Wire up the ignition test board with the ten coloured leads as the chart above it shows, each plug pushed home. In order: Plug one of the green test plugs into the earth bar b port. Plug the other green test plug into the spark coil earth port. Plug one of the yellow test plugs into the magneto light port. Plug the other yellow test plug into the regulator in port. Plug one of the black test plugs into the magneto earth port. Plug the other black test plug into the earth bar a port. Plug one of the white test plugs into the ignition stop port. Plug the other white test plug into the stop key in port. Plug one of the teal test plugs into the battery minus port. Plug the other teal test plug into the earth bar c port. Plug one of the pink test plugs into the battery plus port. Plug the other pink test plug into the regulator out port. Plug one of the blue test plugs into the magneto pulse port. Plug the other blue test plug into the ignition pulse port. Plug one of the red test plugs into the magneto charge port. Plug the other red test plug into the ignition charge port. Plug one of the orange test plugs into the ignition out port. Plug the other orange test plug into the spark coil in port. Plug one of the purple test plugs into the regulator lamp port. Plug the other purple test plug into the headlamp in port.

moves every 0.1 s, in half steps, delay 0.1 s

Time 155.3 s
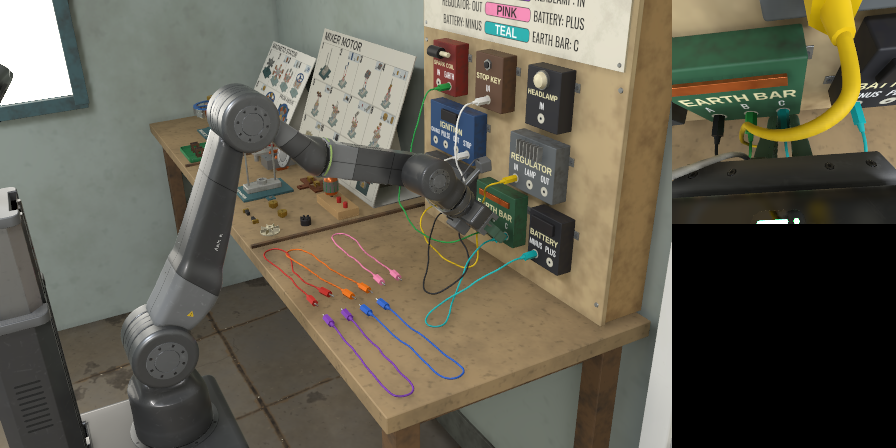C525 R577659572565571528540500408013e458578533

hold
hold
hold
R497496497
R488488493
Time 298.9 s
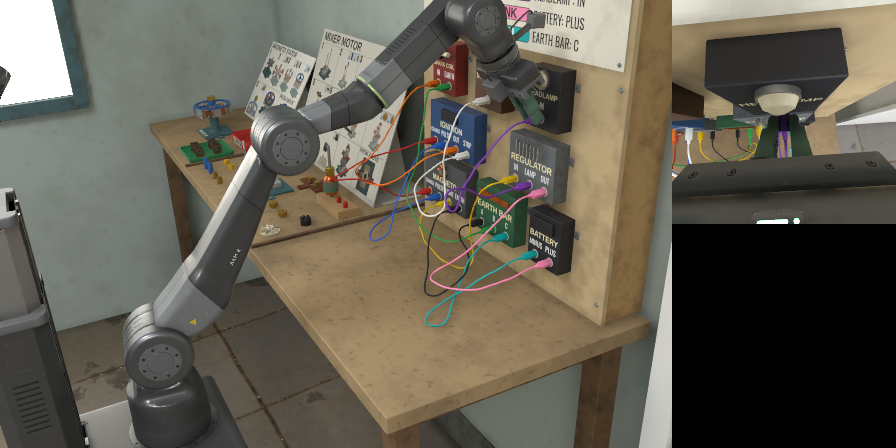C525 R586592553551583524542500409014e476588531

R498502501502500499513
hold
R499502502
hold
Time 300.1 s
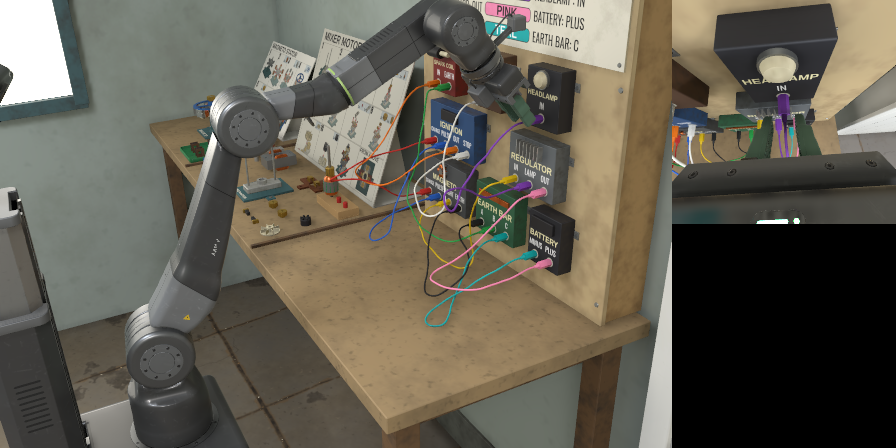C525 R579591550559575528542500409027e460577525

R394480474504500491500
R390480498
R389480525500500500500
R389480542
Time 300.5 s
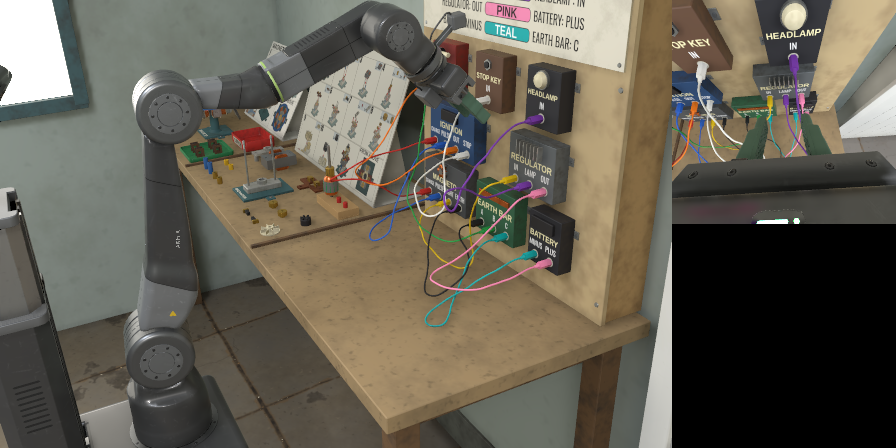C525 R556586547565570530542500409041e432567517

R391480548
R393480549
R397480548
R408480543
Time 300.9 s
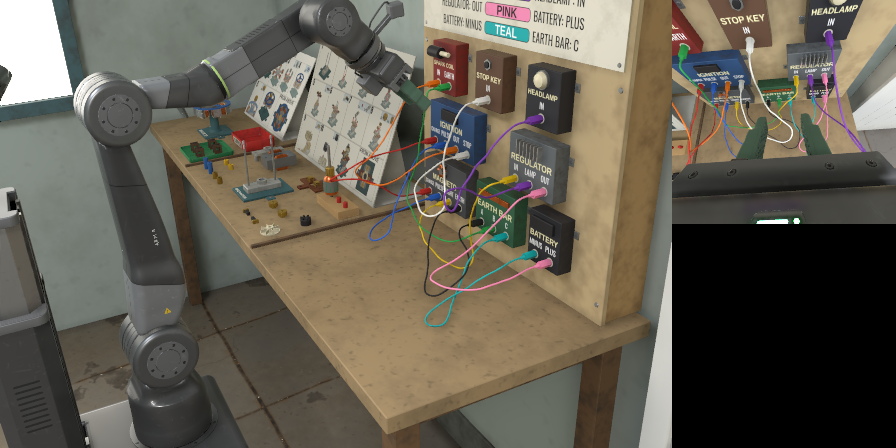C525 R533582558565570530542500409041e413565511

R423484537
R443490527
R460492519
R480496510
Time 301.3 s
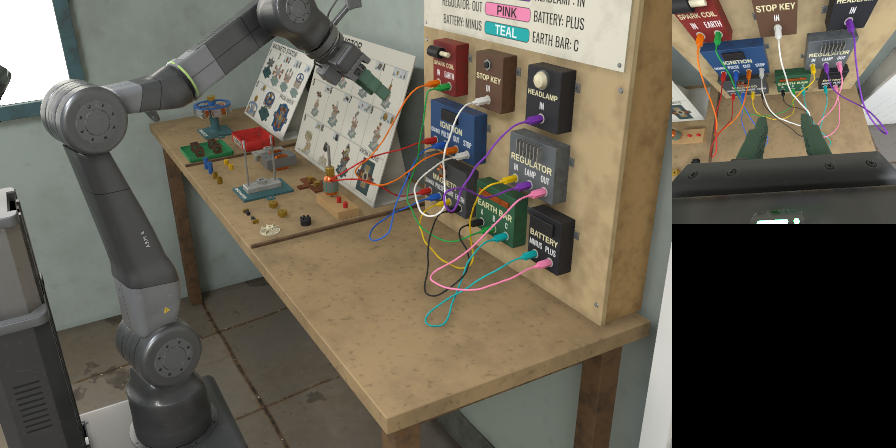C525 R517579565565570530542500409041e404565504

hold
R500500500
hold
hold
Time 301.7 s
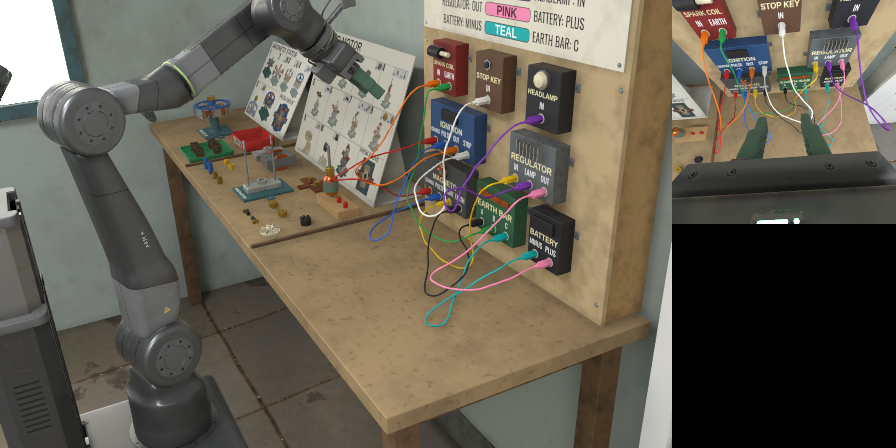C525 R516579566564570530542500409041e403565503

hold
hold
hold
hold
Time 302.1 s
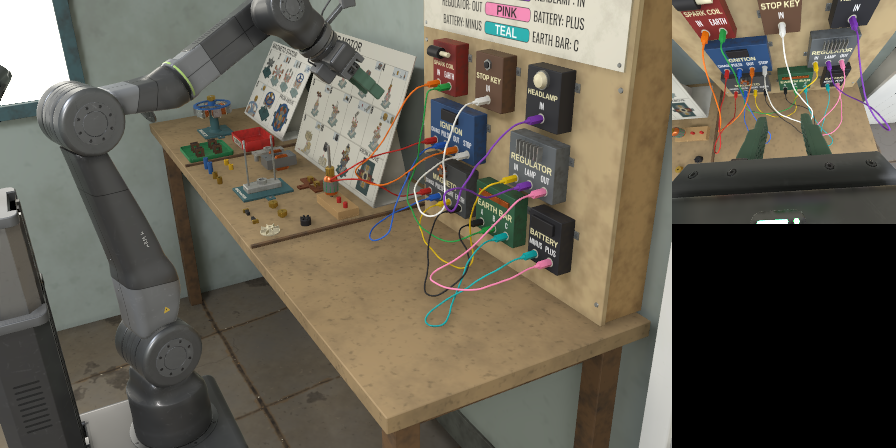C525 R516579566564570530542500409041e403565502

done
